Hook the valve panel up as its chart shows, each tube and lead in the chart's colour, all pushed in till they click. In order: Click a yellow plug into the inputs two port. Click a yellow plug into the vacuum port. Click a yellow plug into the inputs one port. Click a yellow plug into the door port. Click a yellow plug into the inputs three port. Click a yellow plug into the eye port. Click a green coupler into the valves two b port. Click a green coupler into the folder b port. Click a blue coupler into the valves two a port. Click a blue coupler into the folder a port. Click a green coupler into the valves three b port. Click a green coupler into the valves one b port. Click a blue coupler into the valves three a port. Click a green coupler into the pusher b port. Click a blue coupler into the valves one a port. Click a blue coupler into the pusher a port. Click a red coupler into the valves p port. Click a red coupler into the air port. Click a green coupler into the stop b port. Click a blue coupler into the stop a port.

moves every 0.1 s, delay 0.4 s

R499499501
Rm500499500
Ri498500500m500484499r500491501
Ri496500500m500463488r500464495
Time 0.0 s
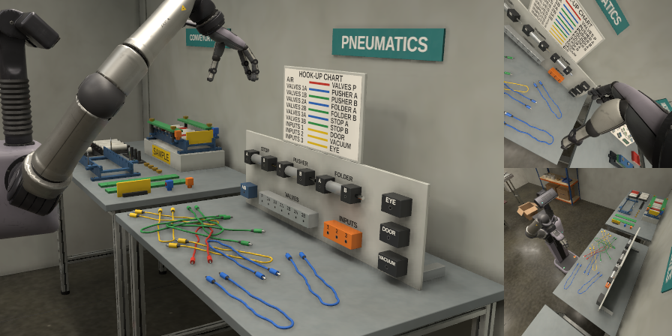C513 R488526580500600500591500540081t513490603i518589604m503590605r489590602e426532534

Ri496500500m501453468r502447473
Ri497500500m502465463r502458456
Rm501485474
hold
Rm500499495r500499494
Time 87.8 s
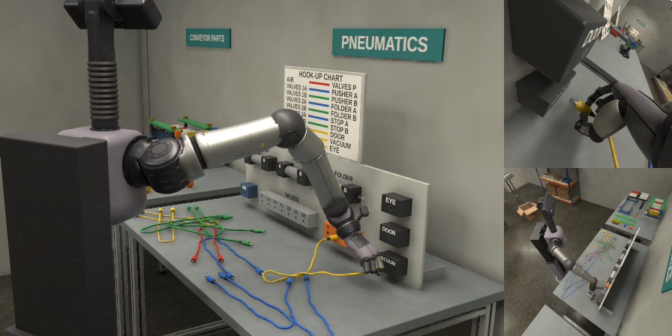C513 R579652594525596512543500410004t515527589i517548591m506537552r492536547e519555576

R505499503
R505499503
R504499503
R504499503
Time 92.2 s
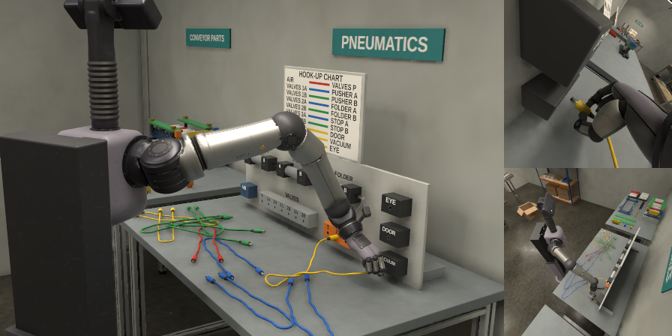C513 R581653594526596511542499409004t516526590i515548592m506538552r492536547e519557577

R503499502
R504498503t502513494i503488492
R504498504501500500500t502515493i503486491
R500500501500500500500t503517491i504484489
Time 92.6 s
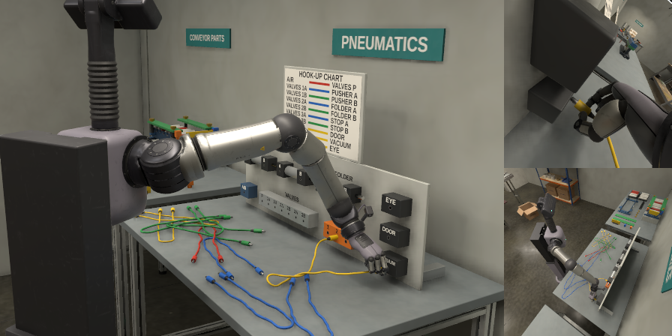C513 R583653595526596511542499409004t516526590i515548592m506538552r492536547e519558577

R499500501t503519490i504482487
hold
hold
hold
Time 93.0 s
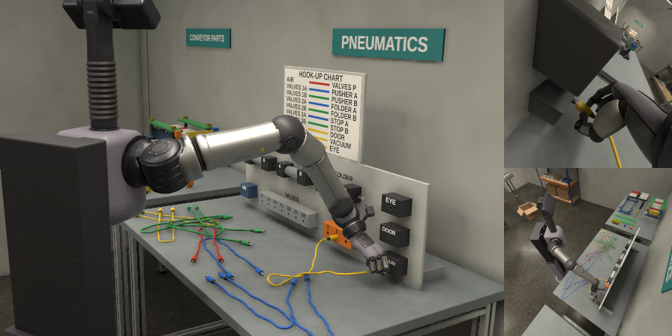C513 R583652595526596511542499409004t515527589i515548592m506538552r492536547e520559577

hold
Rt503519489i505481486
Rt503521487i505479484
Rt503523486i505478482
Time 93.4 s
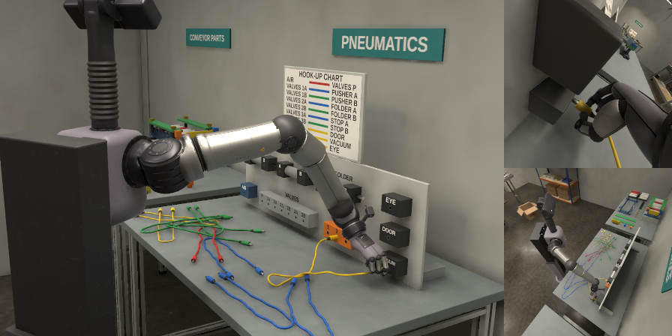C513 R583653595526596511542499409003t515527590i515548592m506538552r492536547e520559577

hold
hold
Ri505478482
hold
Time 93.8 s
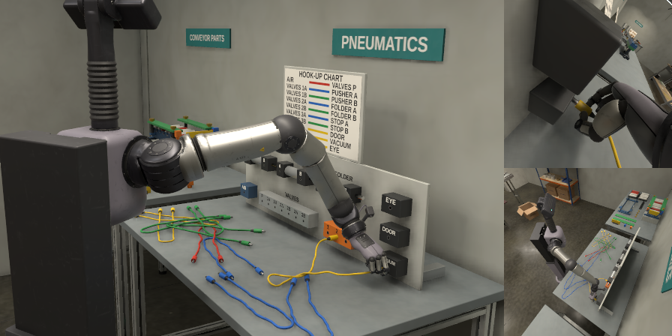C513 R583653595526596511542499409003t515528589i515548592m506538552r492536547e520559578

hold
hold
R496498499501500500500
R491498496
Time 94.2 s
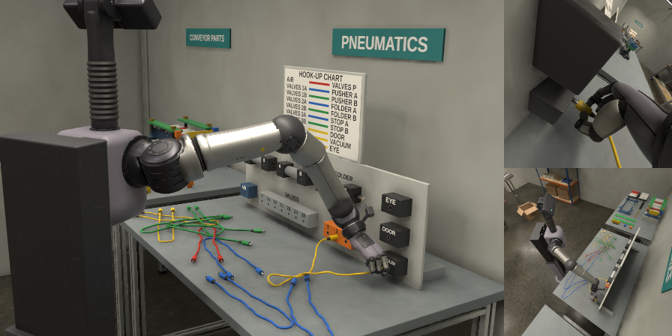C513 R583653595526596511542499409003t515528590i515548592m506538552r492536547e520559578

R485498493t503521488i505479484
R481499491501500501500t502517491i504483488r500501499
Rt502512494i503486491m500500499
R494499497t501510496i502489493
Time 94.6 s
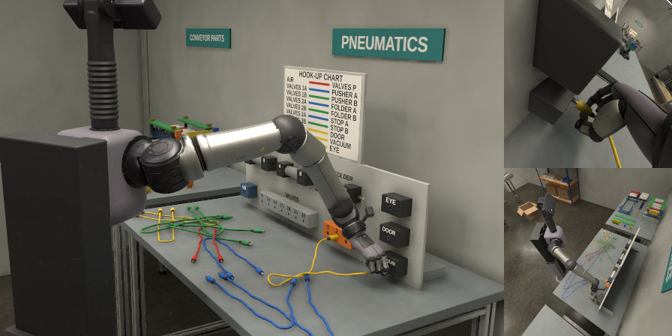C513 R582652595526596512542500409003t515528590i515548592m506538552r492536547e519558577

R502499501
R505499503m500500501
hold
R501499502i498489492r500499501
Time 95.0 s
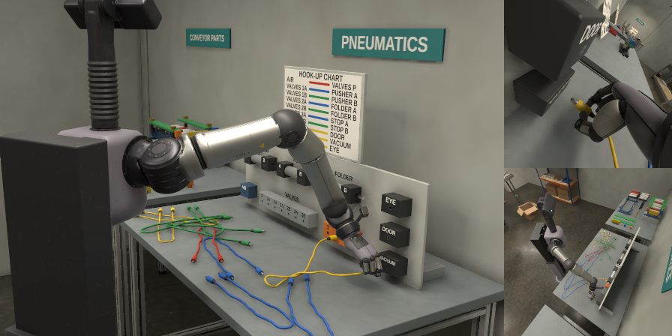C513 R578652592525596513542501409004t516527590i515548592m506538552r492537546e519555575

hold
hold
Rt503512494i502490494
hold
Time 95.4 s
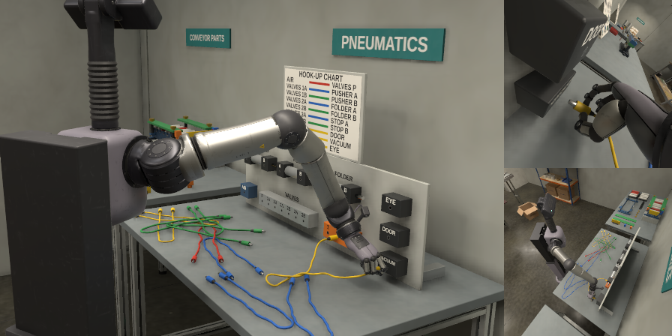C513 R579652593525596513542501409004t515526590i520547592m506538552r492537546e519556575

hold
hold
hold
hold
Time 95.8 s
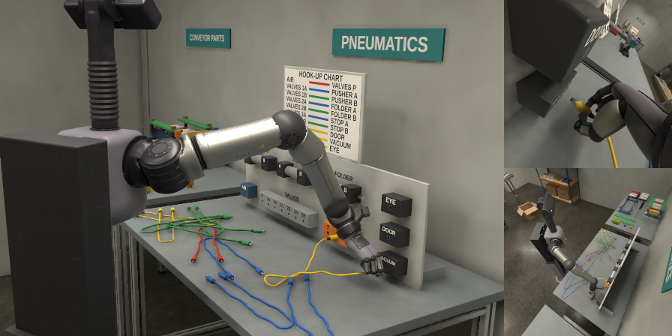C513 R579652593525596513542501409005t516526591i515547591m506538552r492536547e519556575

Rt499512494i502490495
hold
hold
hold
